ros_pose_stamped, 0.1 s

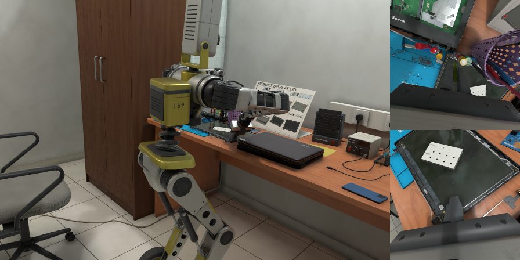R 427 200 772, 13 63 -77, 98 -21 -1, 0. L 516 505 865, 9 -1 -100, 37 -93 4, 10. Base. Camera -632 -1185 1320, 48 83 -29, 87 -49 4
right_pose: {position: {x: 0.4266, y: 0.1997, z: 0.7720}, orientation: {x: -0.733, y: -0.589, z: -0.261, w: 0.218}}
right_gripper: {position: 0.0000}
left_pose: {position: {x: 0.5158, y: 0.5053, z: 0.8654}, orientation: {x: 0.981, y: 0.188, z: 0.042, w: 0.013}}
left_gripper: {position: 0.0102}
base: {forward: 0.0000, left: 0.0000, turn_left: 0.000}

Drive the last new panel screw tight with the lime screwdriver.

right_pose: {position: {x: 0.4268, y: 0.1993, z: 0.7696}, orientation: {x: -0.734, y: -0.589, z: -0.259, w: 0.217}}
left_pose: {position: {x: 0.5159, y: 0.5062, z: 0.8624}, orientation: {x: 0.991, y: 0.127, z: 0.045, w: 0.008}}
left_gripper: {position: 0.0002}
